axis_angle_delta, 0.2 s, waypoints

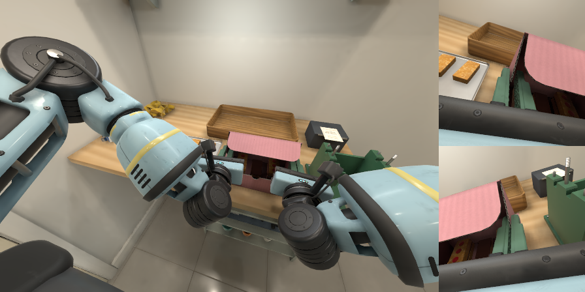R 559 -92 109, 98 -4 -17, -5 -100 -4, 1. L 561 98 106, 98 4 -18, 5 -100 5, 9. Base. Head 17 39. Camera 225 25 403, 74 22 -63, 29 -96 0

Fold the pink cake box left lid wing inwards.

right position: 0.0 0.0 0.0; rotation: 0.28 0.95 0.15 0.3; gripper: 0.0
left position: 0.0 0.0 0.0; rotation: -0.74 0.60 -0.31 0.2; gripper: 2.6
base: 0.0 0.0 0.0
